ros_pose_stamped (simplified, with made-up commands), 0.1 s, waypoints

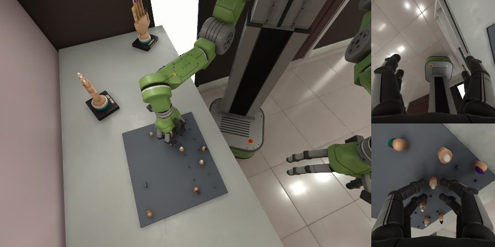R 490 -336 31, 6 16 -99, -93 36 0, 27, tips 18 -21 147, 18 22 147, -18 21 146, -18 -21 147. L 561 106 167, 0 0 -100, 0 -100 0, 126, tips 18 74 147, 18 -74 147, -18 -74 147, -18 74 147. Base. Camera 752 -218 638, -47 -13 -87, -24 97 -1
right_pose: {position: {x: 0.4898, y: -0.3364, z: 0.0306}, orientation: {x: -0.563, y: 0.822, z: 0.047, w: 0.070}}
right_gripper: {position: 0.0266}
right_thumb: {thumb_x: 0.0181, thumb_y: -0.0211, thumb_z: 0.1466}
right_index: {index_x: 0.0184, index_y: 0.0216, index_z: 0.1468}
right_middle: {middle_x: -0.0184, middle_y: 0.0208, middle_z: 0.1463}
right_ring: {ring_x: -0.0184, ring_y: -0.0212, ring_z: 0.1466}
left_pose: {position: {x: 0.5613, y: 0.1058, z: 0.1666}, orientation: {x: -1.000, y: 0.000, z: 0.000, w: 0.000}}
left_gripper: {position: 0.1261}
left_thumb: {thumb_x: 0.0184, thumb_y: 0.0740, thumb_z: 0.1466}
left_index: {index_x: 0.0184, index_y: -0.0741, index_z: 0.1465}
left_middle: {middle_x: -0.0184, middle_y: -0.0741, middle_z: 0.1465}
left_ring: {ring_x: -0.0184, ring_y: 0.0741, ring_z: 0.1465}
base: {forward: 0.0000, left: 0.0000, turn_left: 0.000}

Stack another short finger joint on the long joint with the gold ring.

right_pose: {position: {x: 0.4899, y: -0.3365, z: 0.0307}, orientation: {x: -0.562, y: 0.822, z: 0.051, w: 0.074}}
right_gripper: {position: 0.0112}
right_thumb: {thumb_x: 0.0181, thumb_y: -0.0161, thumb_z: 0.1457}
right_index: {index_x: 0.0184, index_y: 0.0148, index_z: 0.1458}
right_middle: {middle_x: -0.0184, middle_y: 0.0153, middle_z: 0.1454}
right_ring: {ring_x: -0.0184, ring_y: -0.0156, ring_z: 0.1456}
left_pose: {position: {x: 0.5614, y: 0.1054, z: 0.1667}, orientation: {x: -1.000, y: 0.000, z: 0.000, w: 0.000}}
base: {forward: -0.0006, left: 0.0003, turn_left: 0.000}
